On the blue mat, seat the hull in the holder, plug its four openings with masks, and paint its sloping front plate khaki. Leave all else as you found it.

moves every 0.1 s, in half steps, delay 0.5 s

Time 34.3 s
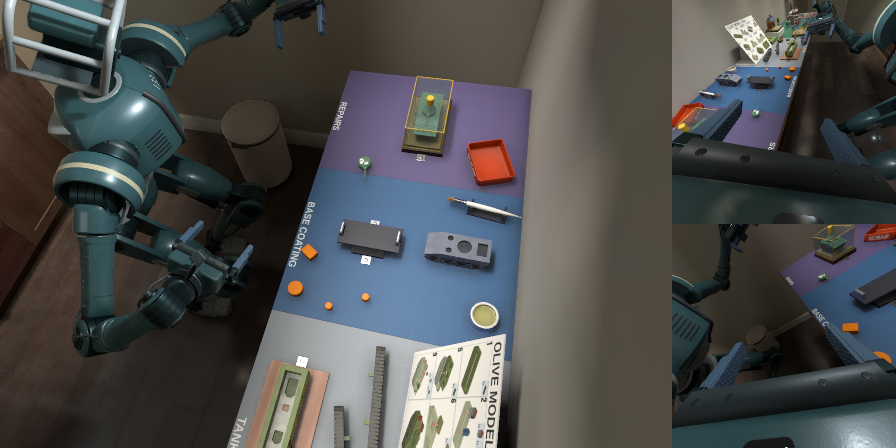C560 R426722369532538587588523458110e349748325 L464705498502535406406532509110e407734565

hold
B505501496
B516505487
B532509476
B544513467
B552514461
B552514461
B547513465
B535510473
B520505484
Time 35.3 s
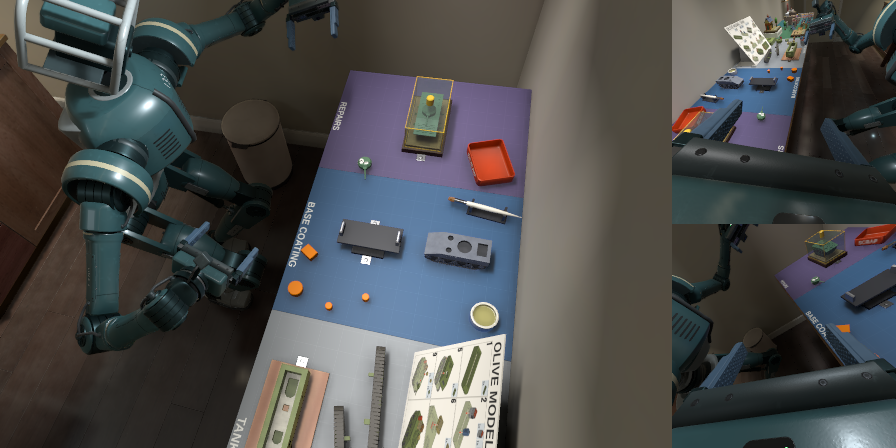C560 R432722366538538585585522452110e353748327 L479705492496535406406532515110e426734563

hold
hold
hold
hold
hold
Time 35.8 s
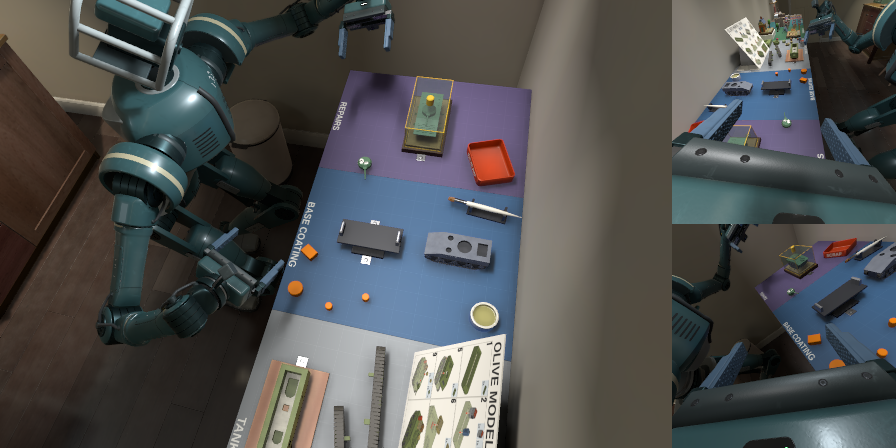C560 R445722360546538580579523443110e361748330 L505705481486535407409531526110e458734557

hold
R522504502498506502462
R549508506496514504500
R577514509494522505500
R598518513493526507500
R606518514491528507500
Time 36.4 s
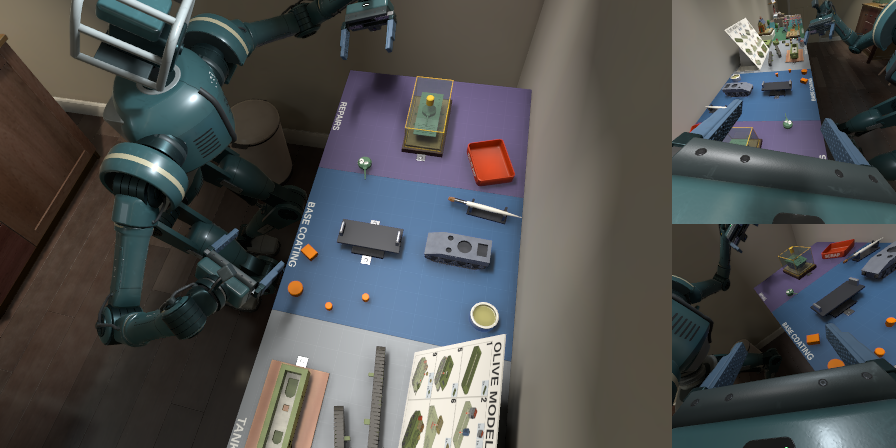C560 R444722360547538580579523443110e361747330 L505705480486535407409532526110e460734557

R603518511491530507500e546446472
R601518507491530507500e565478486
R601518507493530507500e584502498
R603520509493530507500e595516509
R607520510491532509500e606522520
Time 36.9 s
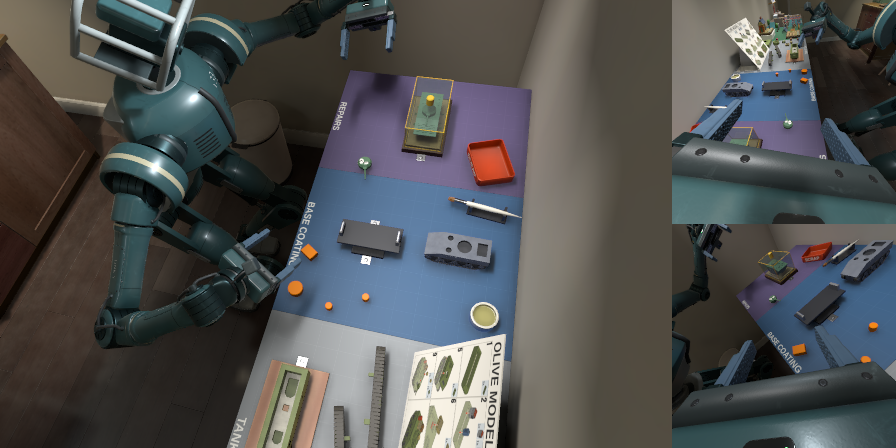C560 R460725362555543571569523432078e365740326 L505705480486535407409532526110e460734557

R612520512491534509500
R610520512491534507500
R607520510491532507500
R607520510491532509500
R608522512491532509500
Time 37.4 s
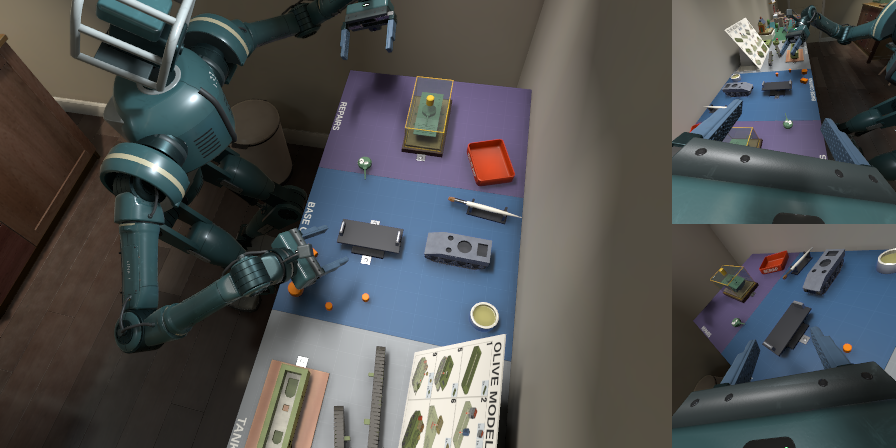C560 R487731364568553550547521414072e384735322 L505705480486535407409532526110e461734557

R608522512491534509500
R608522512491534509500
R606520512489532509500
R606522514489532509500
R604522515491532509500
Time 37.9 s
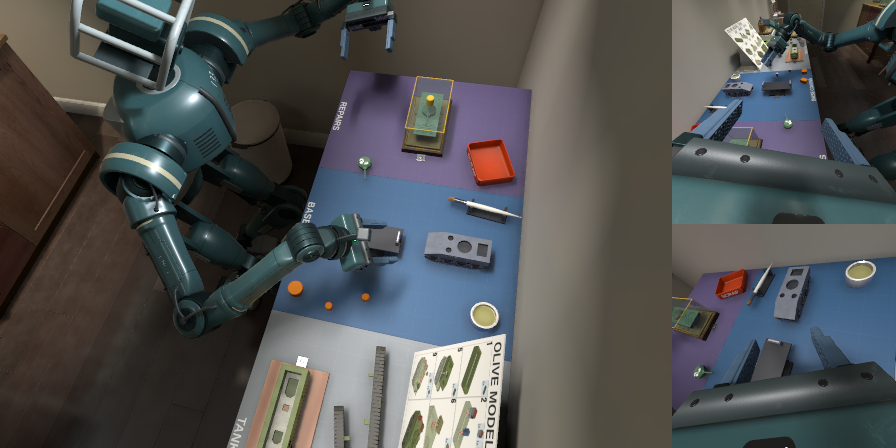C560 R516736366574563524519515403072e412737332 L505705480486535407409532526110e460733557

R590520514493526507500
R567516512495520507500
R539510506494514505500
R516502505
hold
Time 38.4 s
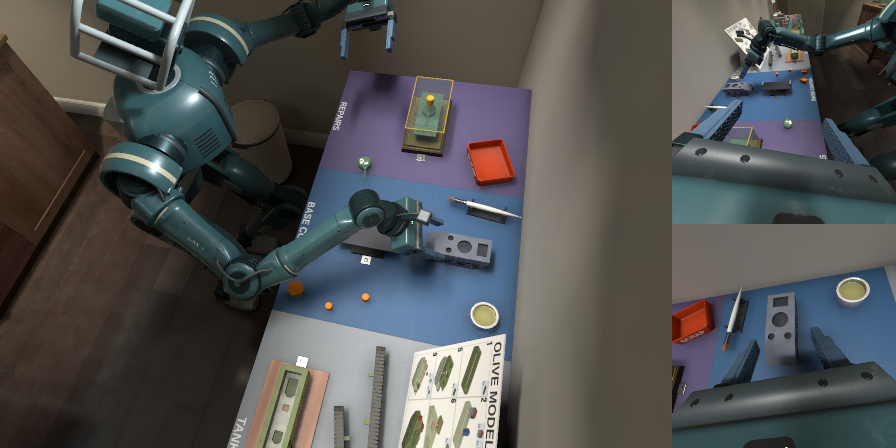C560 R544742368572570496489506401072e438731351 L505705480486535407409532526110e460733557

hold
hold
hold
R498512498
R495524494502498498500
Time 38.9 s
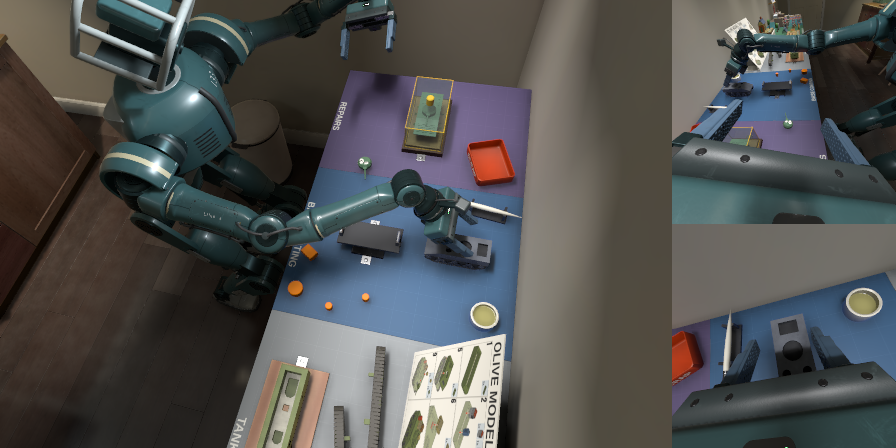C560 R559745370566572481473499404072e450720369 L505705481486535407409532526110e460733557

R495536492
R495542492
R498546496
R500546498
R500540498
R500528500
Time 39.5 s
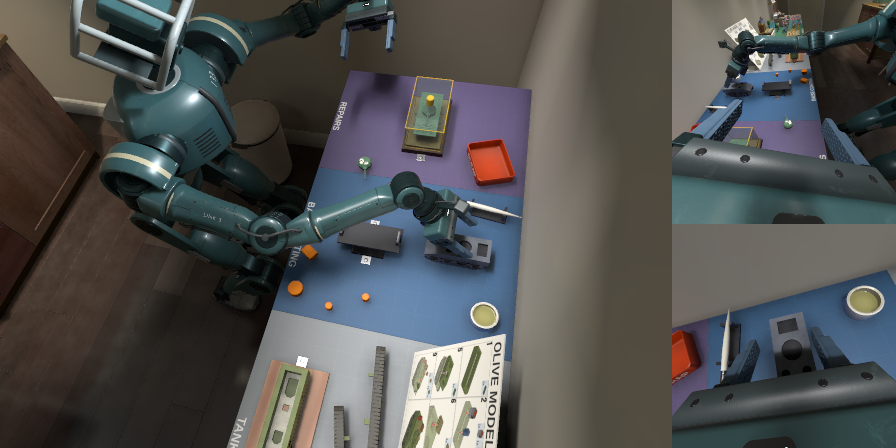C560 R559747370567572482474500404072e449722368 L505705481486535407409532526110e460733557

R498514500
hold
R500500500
hold
R500500500500500500497
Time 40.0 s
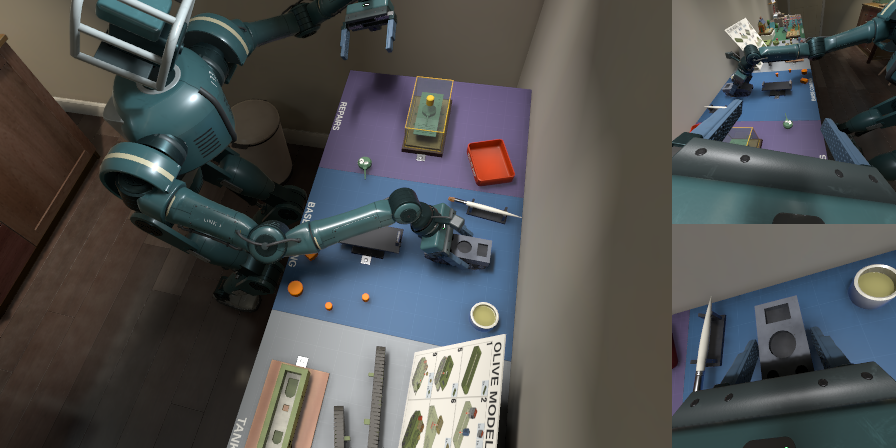C560 R558759368567572482474501403072e448728367 L505705480486535407409532526110e460733557

R500498500500500500496
hold
R500500500500500500497
hold
R500500500500500500497
hold
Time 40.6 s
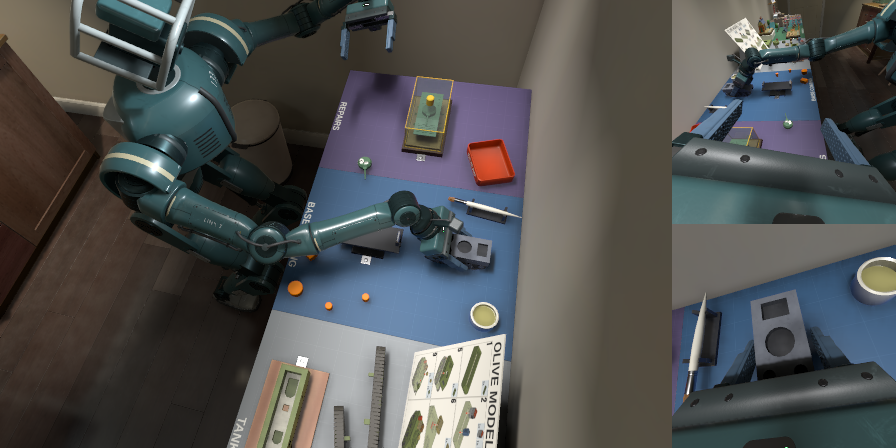C560 R558761369567572482474500403068e447729367 L505705480486535407409532526110e460733557

R500500500500500500497
hold
R500500500500500500497
hold
hold
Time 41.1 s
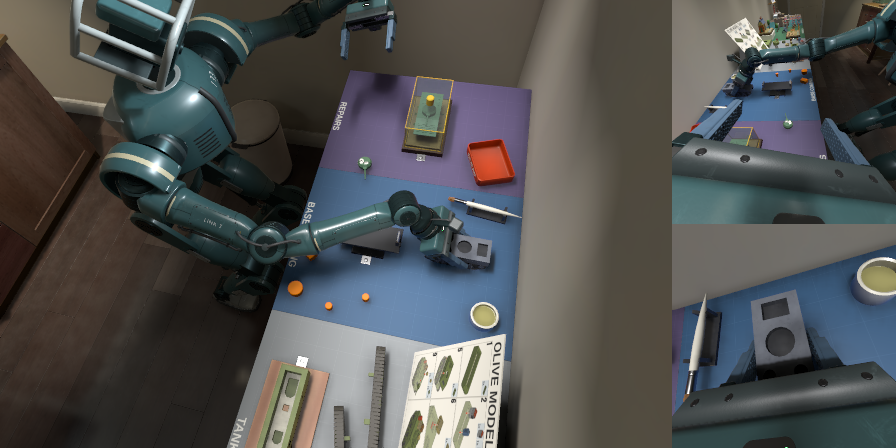C560 R558761368567572482474500403062e447729367 L505705480486535407409532526110e460733557

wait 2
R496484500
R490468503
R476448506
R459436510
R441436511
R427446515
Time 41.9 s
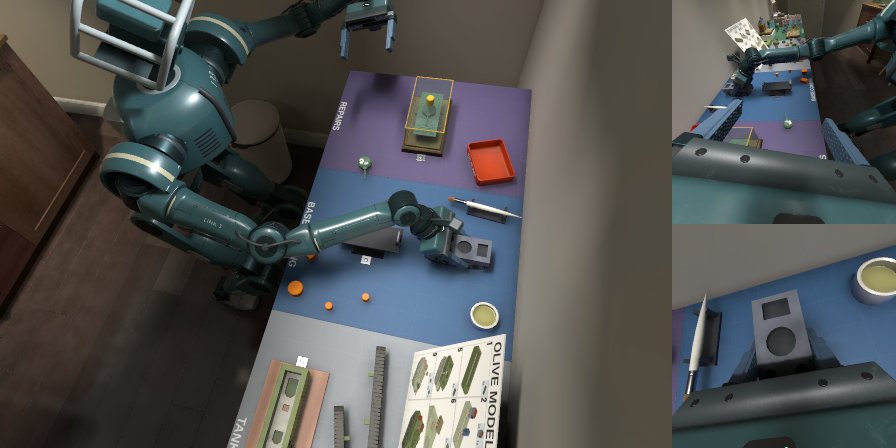C560 R558761369567572482474500403058e447729367 L505705480486535407409532526110e460733557

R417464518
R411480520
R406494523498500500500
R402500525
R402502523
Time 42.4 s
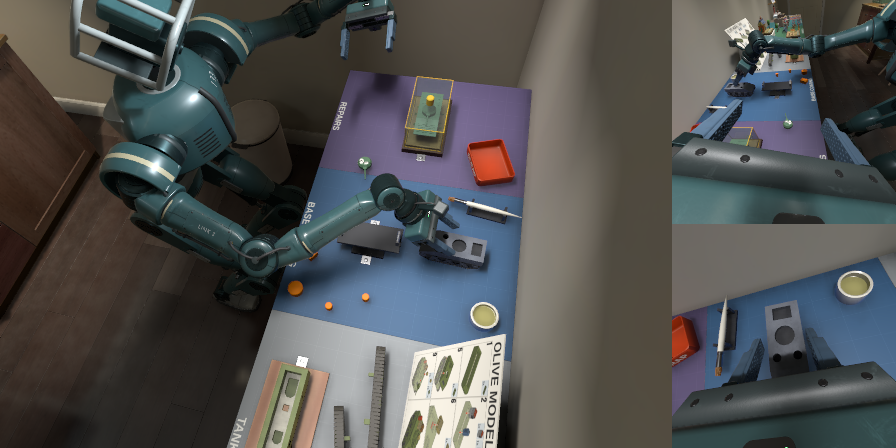C560 R548746371567572482474501403057e444728359 L505705480486535407409532526110e460733557

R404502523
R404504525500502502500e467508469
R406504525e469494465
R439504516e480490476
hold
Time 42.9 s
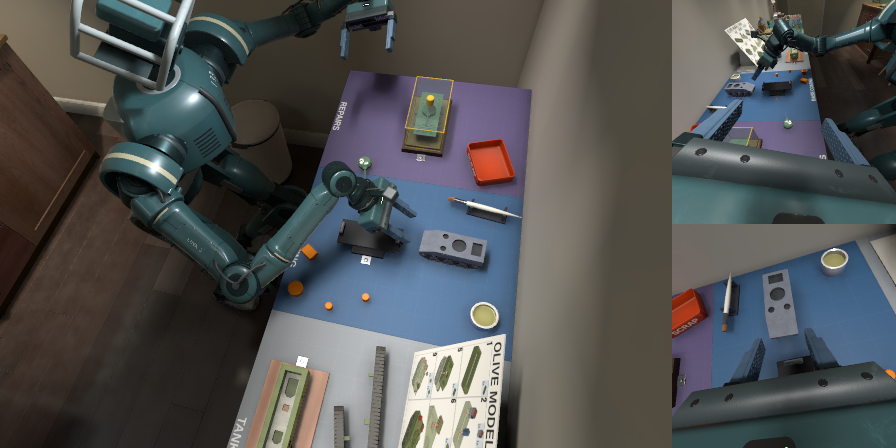C560 R520742379568571482475500403056e431735345 L505705480486535407409532526110e460733557

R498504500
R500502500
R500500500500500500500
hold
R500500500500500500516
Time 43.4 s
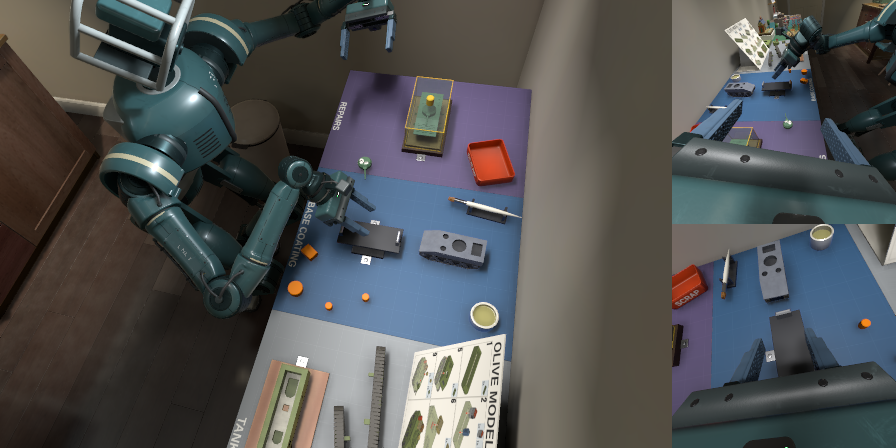C560 R502742384568571482474500403056e425735339 L505705480486535407409532526110e461734557

R514500497
R533502491
R559502487
R581502482500502500500
R592502479
R596504477500502500500
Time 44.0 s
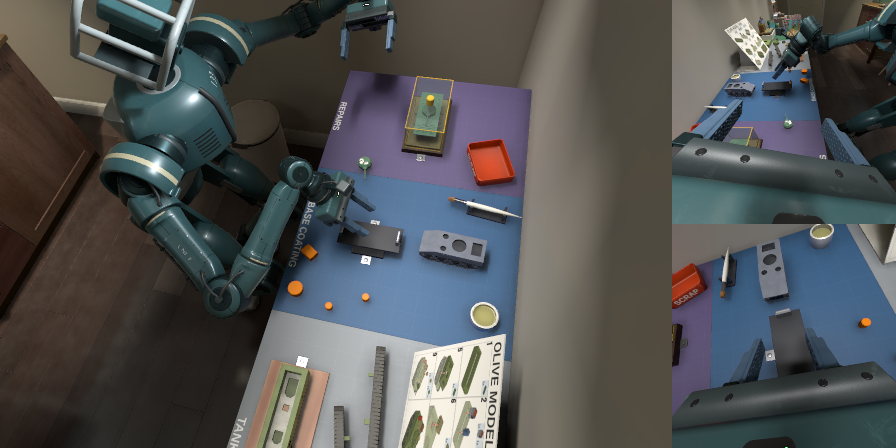C560 R502742384567572482474500403062e425735339 L505705480486535407409532526110e460733557

R596502477
R598504479500502500500
R598504479
R598504479
R581502481
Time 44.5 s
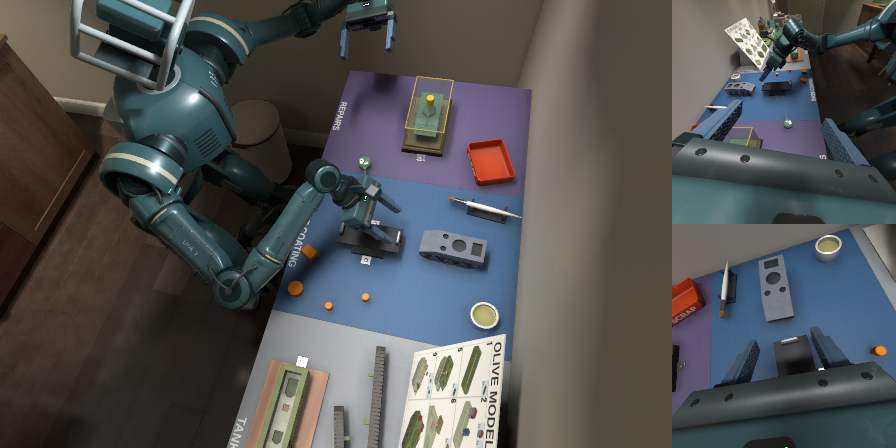C560 R522743379567572481473500404072e433732346 L505705480486535407409532526110e460733557

R559502487
R535500493
R514500499500502500500
hold
hold
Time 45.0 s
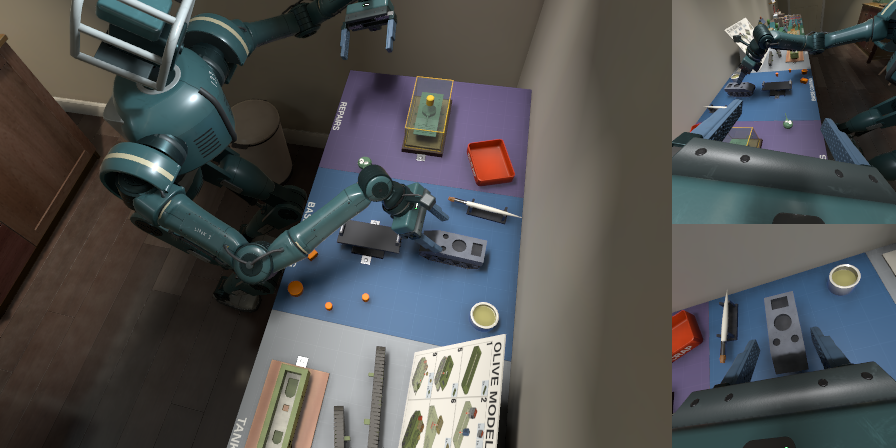C560 R548744372566572480471500404072e445724359 L505705480486535407409532526110e460733557

R502512498
R506524497
R508538495502500498500
R508546497
R504552496
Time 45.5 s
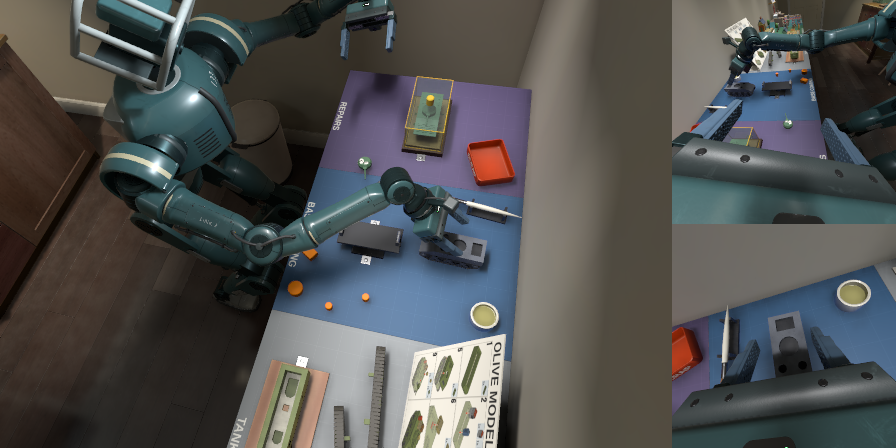C560 R554744370566572479470500405072e447722363 L505705480486535407409532526110e460733557

R502548500
R500540500
R500528500
R500514500
hold
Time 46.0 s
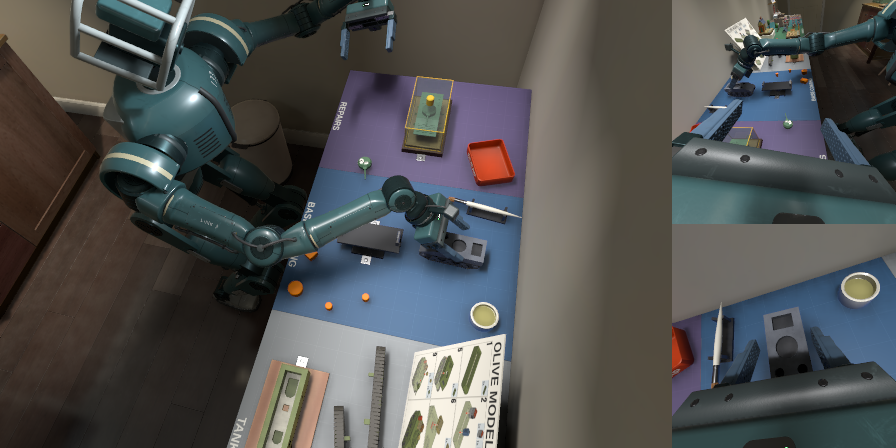C560 R555753369567572480470501405072e447726363 L505705480486535407409532526110e460733557

R500500500
hold
R500500500500500500497
hold
R500500500500500500497
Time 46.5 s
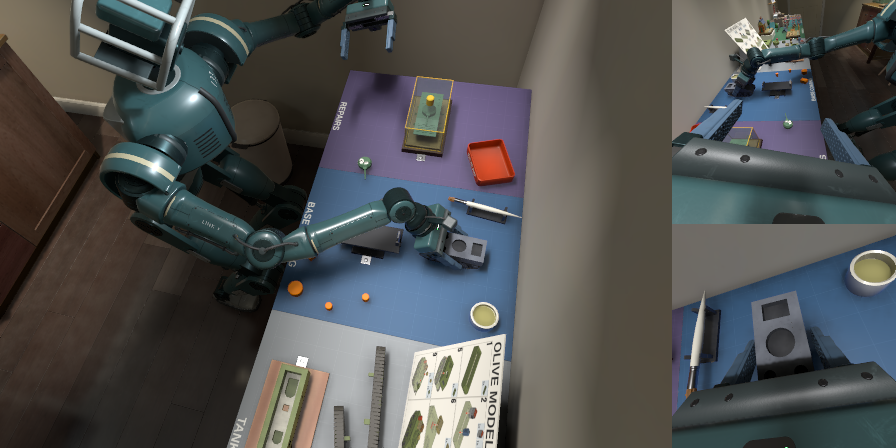C560 R555761369567572480470501404072e446729364 L505705480486535407409532526110e460733557

hold
R500500500500500500497
hold
R500500500500500500497
hold
R500500500500500500497
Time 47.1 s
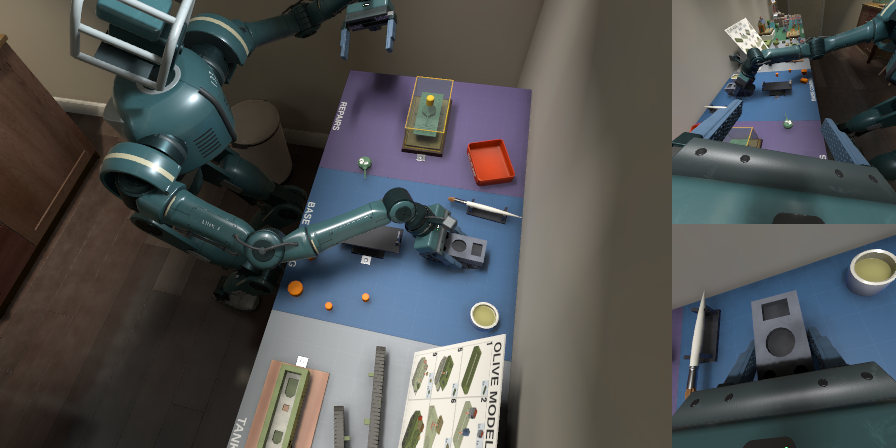C560 R555761369567572480470501404066e446729364 L505705480486535407409532526110e460733557

hold
hold
hold
R496486500
R490470503
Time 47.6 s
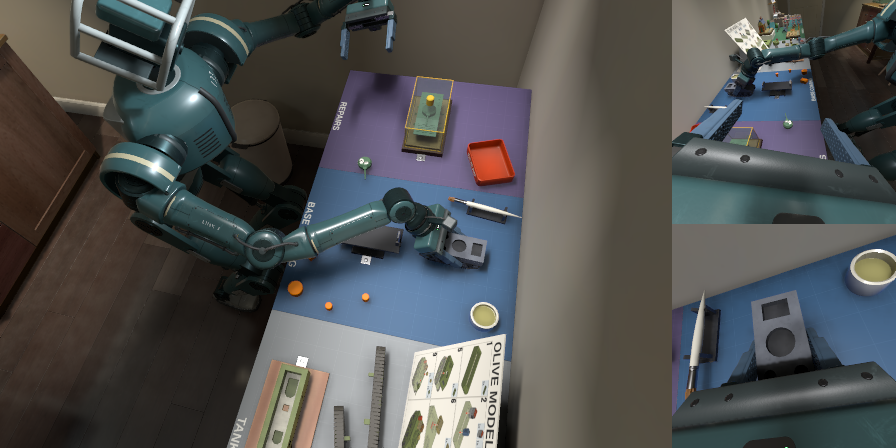C560 R555761369567572480470501404059e446729364 L505705480486535407409532526110e460733557

R478450506
R463438509
R447434511500498500500
R433440514
R421460517
R416478522498498500500
R410492522
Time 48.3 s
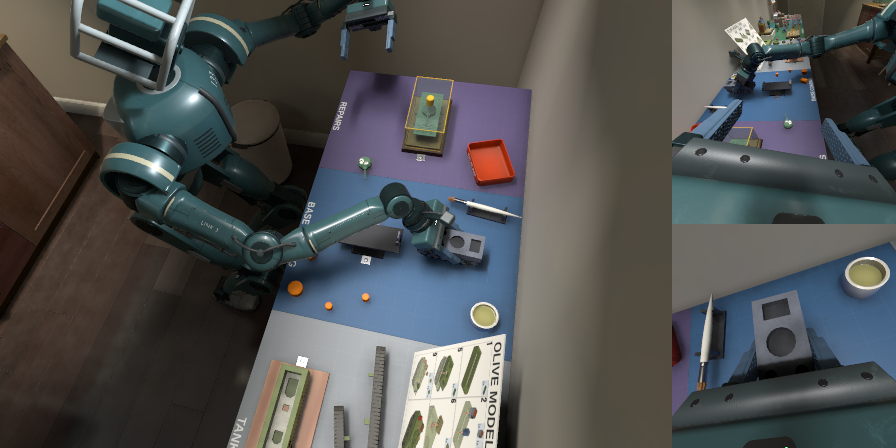C560 R553755370567572480470501404059e445728361 L505705480486535407409532526110e460733557

R406496523
R404500523
R406502523
R406502523500498500500e466522477
R406504525e468516477
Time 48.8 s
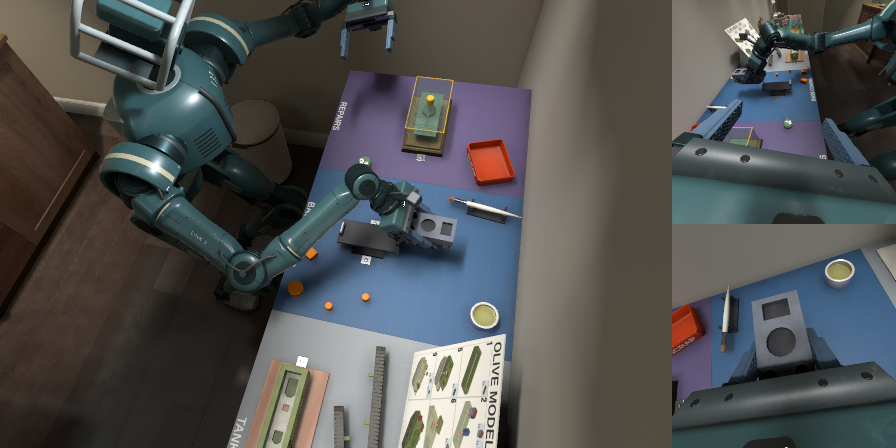C560 R532742376567571481472500404059e435730347 L505705480486535407409532526110e460733557

R408508525e469494471
R414512522500498502500e471488473
R431510518e478488476
R451510515e486484481
R473506509500500500500e493486489
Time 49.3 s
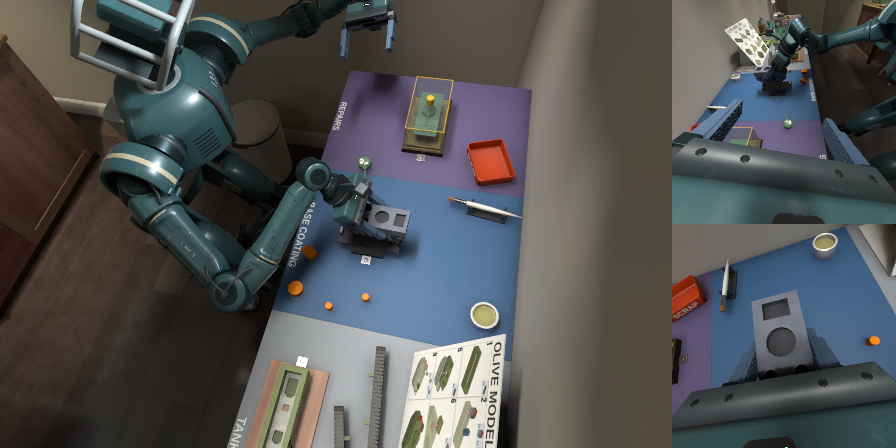C560 R509742382568571481473500404058e427734341 L505705480486535407409532526110e460734557

hold
hold
hold
R525500492504500498500
R551500483506500495500
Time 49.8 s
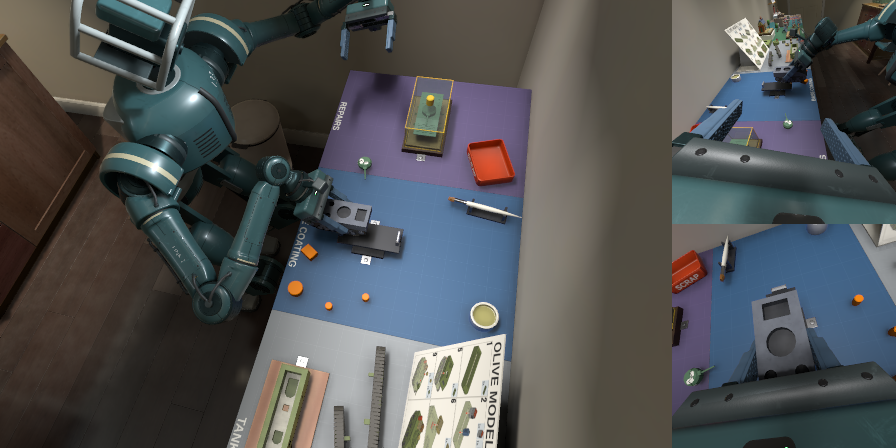C560 R489744387568572483474501403058e421731334 L505705480486535407409532526110e460733557

R570504477509498493500
R576506477511498491500
R566514478509498493500
R547520486506498495500
R523518492
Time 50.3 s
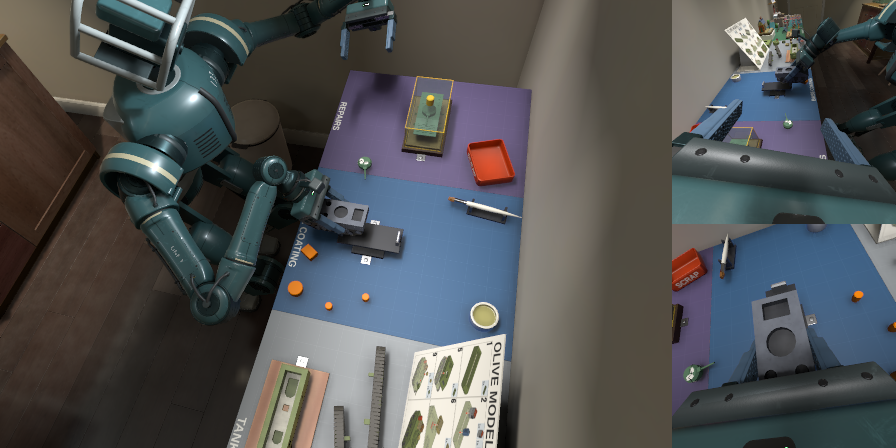C560 R492745386569571483474503403058e420731334 L505705480486535407409532526110e460733557

R506512497
R496508500
R494504503500500502500
R496504502503500506500
R498506504503500510500
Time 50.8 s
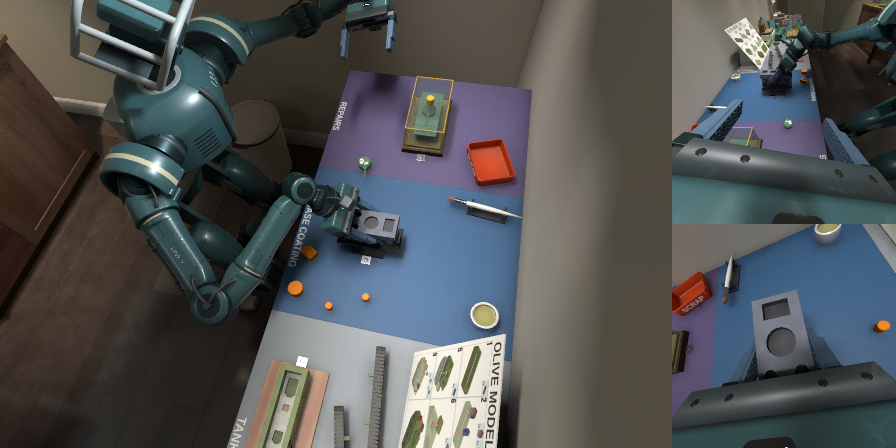C560 R508749381572568489476511404058e419733334 L505705480486535407409532526110e460733557

R499504506
R501502508
R501502506
R501502506498500502500
R501504506492500503500
